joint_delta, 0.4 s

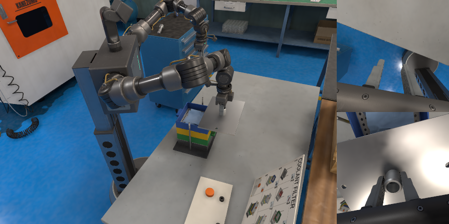R joints 115 19 -117 93 -71 22 6, 559 -176 261, 0 0 -100, 39 92 0, 32. L joints 125 45 -126 108 -73 20 -52, 499 360 277, 0 0 -100, -35 -94 0, 35. Torso joints 797. Base. Camera 379 -1093 1041, -8 76 -64, 100 2 -9

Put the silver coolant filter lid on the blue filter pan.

R514495551622494482625469 L500501500501500499501500
